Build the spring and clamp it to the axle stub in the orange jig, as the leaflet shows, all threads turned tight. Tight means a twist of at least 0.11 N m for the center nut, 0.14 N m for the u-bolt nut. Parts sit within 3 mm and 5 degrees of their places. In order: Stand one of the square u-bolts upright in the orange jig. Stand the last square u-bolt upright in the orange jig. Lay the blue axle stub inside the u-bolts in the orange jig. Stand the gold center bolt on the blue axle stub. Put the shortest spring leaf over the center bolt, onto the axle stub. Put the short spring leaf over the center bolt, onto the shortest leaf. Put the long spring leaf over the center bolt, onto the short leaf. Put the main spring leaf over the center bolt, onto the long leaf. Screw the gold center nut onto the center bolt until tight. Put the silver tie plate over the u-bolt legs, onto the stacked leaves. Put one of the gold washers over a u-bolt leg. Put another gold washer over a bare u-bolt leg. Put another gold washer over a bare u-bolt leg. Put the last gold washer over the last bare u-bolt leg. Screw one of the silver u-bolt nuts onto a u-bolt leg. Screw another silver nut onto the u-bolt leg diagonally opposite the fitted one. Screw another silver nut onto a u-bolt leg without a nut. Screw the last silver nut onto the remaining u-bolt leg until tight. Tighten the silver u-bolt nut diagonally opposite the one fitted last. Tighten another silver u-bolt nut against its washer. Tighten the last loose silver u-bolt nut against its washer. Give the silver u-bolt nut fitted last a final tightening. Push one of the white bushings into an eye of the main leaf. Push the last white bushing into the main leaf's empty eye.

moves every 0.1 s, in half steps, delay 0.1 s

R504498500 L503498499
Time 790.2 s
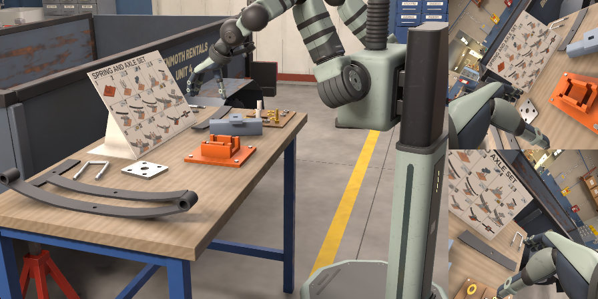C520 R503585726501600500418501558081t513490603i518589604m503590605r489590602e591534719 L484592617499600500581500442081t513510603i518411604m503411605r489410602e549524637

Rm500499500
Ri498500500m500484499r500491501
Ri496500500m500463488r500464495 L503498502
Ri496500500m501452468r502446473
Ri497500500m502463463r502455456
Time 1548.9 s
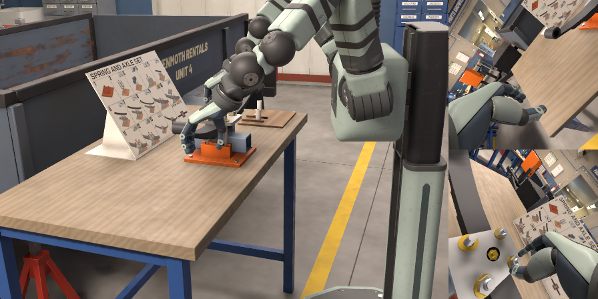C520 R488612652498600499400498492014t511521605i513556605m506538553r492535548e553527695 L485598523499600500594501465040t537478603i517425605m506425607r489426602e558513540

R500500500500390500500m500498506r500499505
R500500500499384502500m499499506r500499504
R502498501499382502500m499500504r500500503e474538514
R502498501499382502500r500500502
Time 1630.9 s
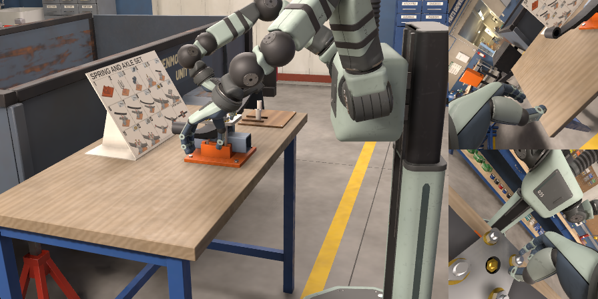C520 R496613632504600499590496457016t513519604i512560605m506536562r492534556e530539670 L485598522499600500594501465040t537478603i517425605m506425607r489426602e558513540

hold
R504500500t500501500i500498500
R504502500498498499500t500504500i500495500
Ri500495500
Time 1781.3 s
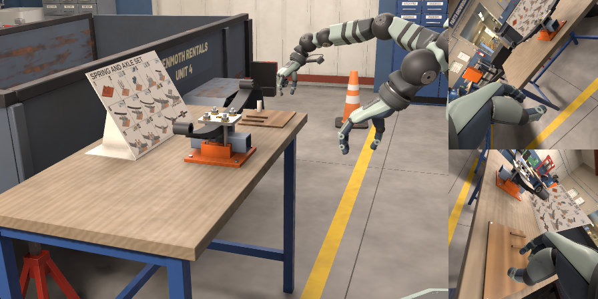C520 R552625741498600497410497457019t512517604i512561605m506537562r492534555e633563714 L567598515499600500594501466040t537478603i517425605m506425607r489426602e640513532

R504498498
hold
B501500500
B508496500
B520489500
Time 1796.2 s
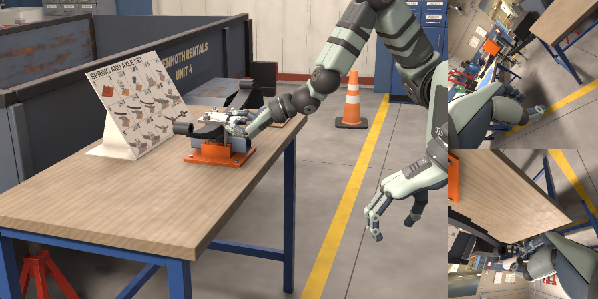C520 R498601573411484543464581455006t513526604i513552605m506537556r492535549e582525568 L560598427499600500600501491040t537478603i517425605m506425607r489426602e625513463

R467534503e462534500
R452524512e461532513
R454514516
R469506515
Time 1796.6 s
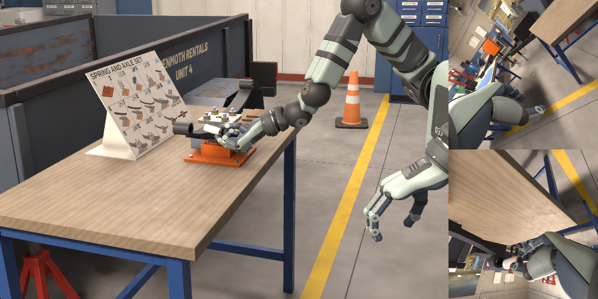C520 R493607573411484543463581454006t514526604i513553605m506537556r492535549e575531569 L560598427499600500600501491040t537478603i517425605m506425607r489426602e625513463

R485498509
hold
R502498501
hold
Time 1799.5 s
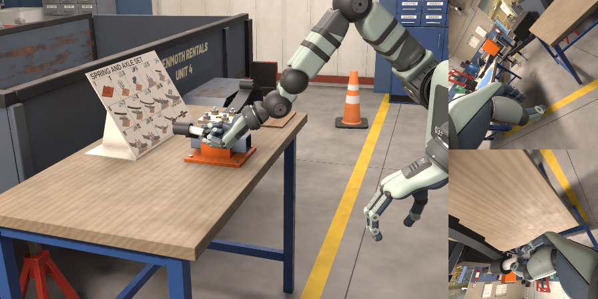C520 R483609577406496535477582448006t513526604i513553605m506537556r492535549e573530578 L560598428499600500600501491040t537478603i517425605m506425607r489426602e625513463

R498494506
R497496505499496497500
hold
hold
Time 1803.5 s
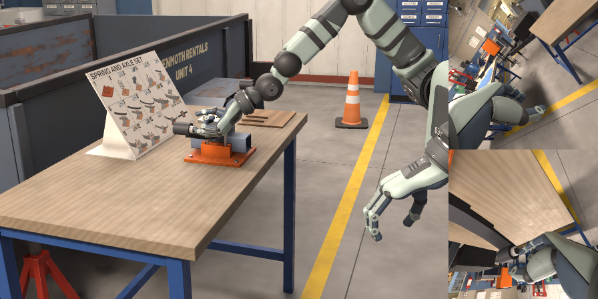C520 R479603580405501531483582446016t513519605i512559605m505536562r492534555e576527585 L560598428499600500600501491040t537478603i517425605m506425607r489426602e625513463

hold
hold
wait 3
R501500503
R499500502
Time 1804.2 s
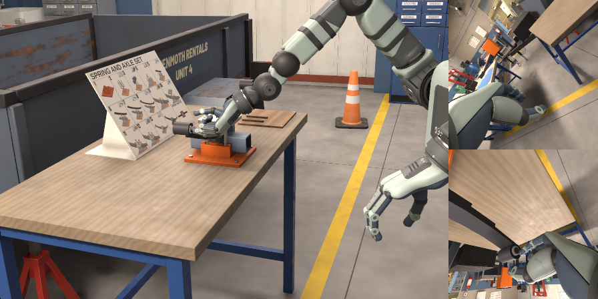C520 R478602580405501531483582446016t513519605i512559605m505536562r492534555e575527585 L560598428499600500600501491040t537478603i517425605m506425607r489426602e625513463

R498498503
hold
hold
hold
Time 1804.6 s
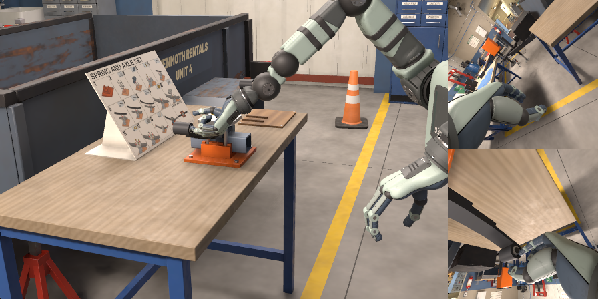C520 R477602580405501531483582446016t513519605i512559605m505536562r492534555e575528585 L560598428499600500600501491040t537478603i517425605m506425607r489426602e625513463

hold
R502500501
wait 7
Rt500497500i500503500
Rt500494500i500507500
Rt500491500i500510500
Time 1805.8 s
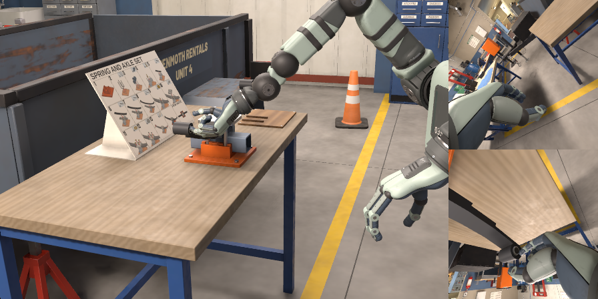C520 R477602580405501531483582446016t513519605i512559605m505536562r492534555e575528585 L560598428499600500600501491040t537478603i517425605m506425607r489426602e625513463

Rt500489500i500511500
Rt500489500i500511500
hold
hold
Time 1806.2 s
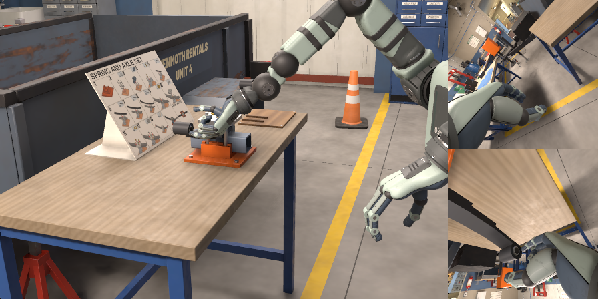C520 R477602580405501531483582446036t512506605i512573606m505536563r492534555e575528585 L560598428499600500600501491040t537478603i517425605m506425607r489426602e625513463

hold
R512498496
R530496491
R552490481
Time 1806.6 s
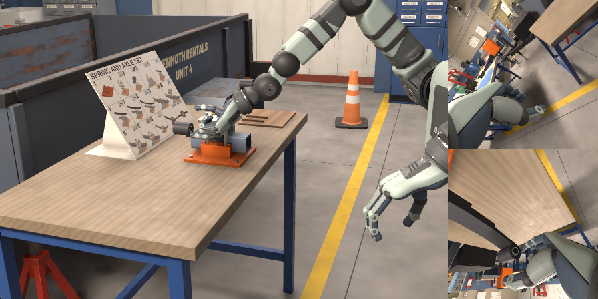C520 R479603580405501531483582446040t513503605i512576605m505536563r492534555e575527585 L560598428499600500600501491040t537478603i517425605m506425607r489426602e625513463

R577482473
R587472468
R583464470e564460482
R565466477
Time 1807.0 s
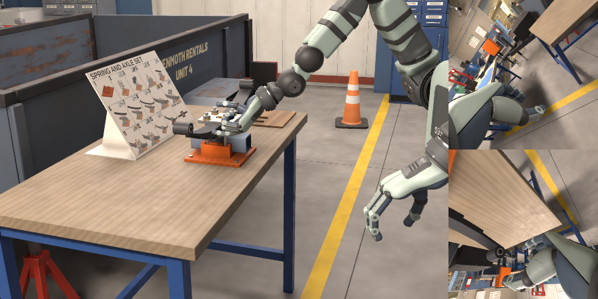C520 R492599575405501531483583446040t513503605i512576605m505536563r492534555e585520581 L560598428499600500600501491040t537478603i517425605m506425607r489426602e625513463

R545476486
R526486493
hold
hold
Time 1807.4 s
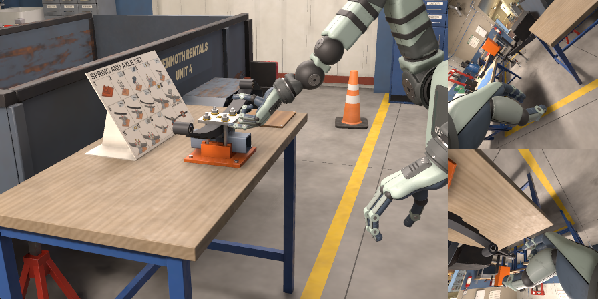C520 R503593571405501531483583446040t513503605i512576605m505536563r492534555e595515578 L560598427499600500600501491040t537478603i517425605m506425607r489426602e625513463

hold
hold
hold
hold
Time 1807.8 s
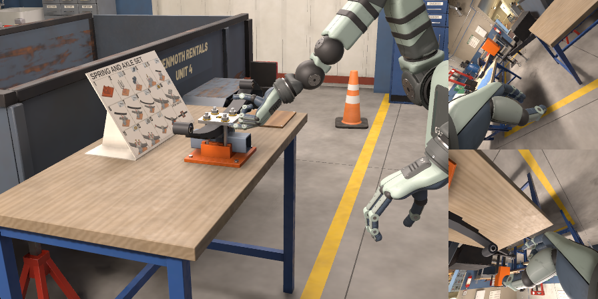C520 R502593571405501531483583446040t513503605i512576605m505536563r492534555e595515578 L560598427499600500600501491040t537478603i517425605m506425607r489426602e625513463

hold
hold
hold
hold
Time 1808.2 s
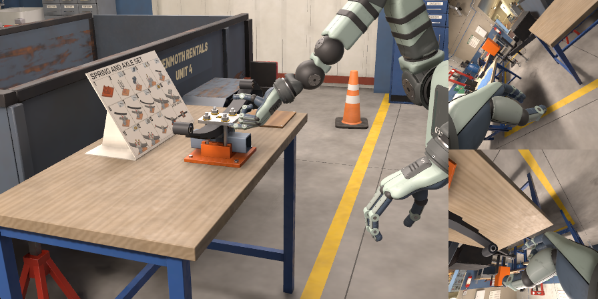C520 R502593571405501531483583446040t513503605i512576605m505536563r492534555e595515578 L560598427499600500600501491040t537478603i517425605m506425607r489426602e625513463

done
